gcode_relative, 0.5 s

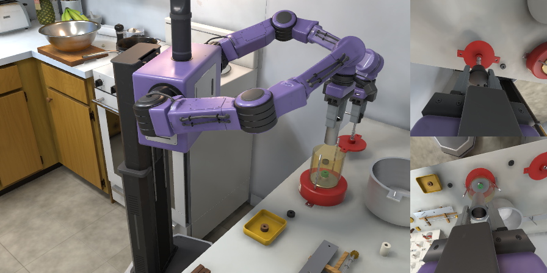R 535 10 1099, -1 -1 -100, 35 94 -1, 42. L 611 295 983, 0 0 -100, -35 -94 0, 40. Base. Camera 528 -1101 1662, -29 81 -51, 94 34 0

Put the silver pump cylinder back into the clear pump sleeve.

T1 G91 G1 X0.4 Y1.8 Z-71.1 A0.0 B0.0 C0.0 S31.4
T2 G91 G1 X0.0 Y0.0 Z0.0 A0.0 B0.0 C0.0 S30.5
